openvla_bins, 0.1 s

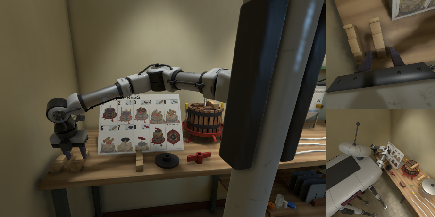R -351 193 611, -5 84 54, 99 -1 11, 49. Base. Camera 407, 1 -97 -26

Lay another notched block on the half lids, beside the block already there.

128 133 131 128 128 128 114 128 128 128
